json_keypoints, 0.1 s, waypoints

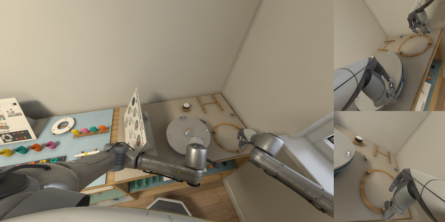R 527 -362 956, 0 0 -100, 100 -9 0, 17, tips 16 28 122, 18 74 123, 7 47 80, -11 43 71. L 425 -106 972, 0 0 -100, -98 18 0, 22, tips 14 -23 134, 15 -76 135, 7 -47 80, -11 -43 71. Base. Camera 132 10 1629, 65 9 -76, 14 -99 0
{"right": {"points": [527.2, -362.1, 1075.5, 509.0, -360.7, 955.5, 545.6, -364.0, 955.5], "thumb": [15.9, 27.6, 122.2], "index": [17.6, 73.5, 123.4], "middle": [7.2, 47.4, 80.0], "ring": [-10.6, 43.3, 71.1]}, "left": {"points": [425.6, -106.5, 1091.8, 404.7, -102.5, 971.8, 446.2, -109.9, 971.8], "thumb": [14.1, -23.3, 134.1], "index": [15.4, -76.2, 135.3], "middle": [6.9, -46.9, 79.9], "ring": [-10.7, -43.3, 71.3]}, "base": [0.0, 0.0, 0.000]}

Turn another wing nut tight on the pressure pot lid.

{"right": {"points": [526.1, -362.7, 1075.9, 508.2, -361.1, 955.8, 544.9, -364.3, 956.0], "thumb": [15.8, 28.0, 122.2], "index": [17.7, 72.6, 123.8], "middle": [7.2, 47.0, 79.3], "ring": [-10.6, 43.2, 69.4]}, "left": {"points": [414.7, -120.2, 1092.0, 393.4, -116.8, 972.1, 435.7, -123.2, 972.0], "thumb": [13.7, -22.7, 134.1], "index": [15.6, -79.7, 135.4], "middle": [6.6, -46.9, 79.5], "ring": [-10.7, -43.3, 71.1]}, "base": [0.2, 0.2, -0.001]}
